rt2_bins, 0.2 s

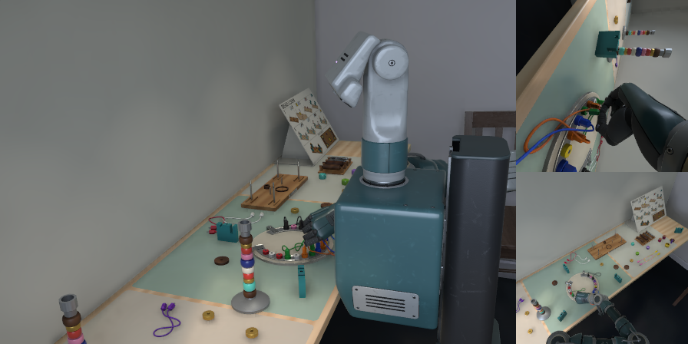R 307 -419 49, 70 -27 -66, 35 94 -1, 0, tips 18 40 106, 19 50 108, 7 46 62, -10 43 56, -22 42 51. Base. Camera -61 842 699, 35 -88 -32, -93 -35 -6

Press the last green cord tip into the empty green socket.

0 128 128 128 128 128 128 255 128 130 125 129 126 125 128 128 128 128 128 128 128 128 128 128 128 128
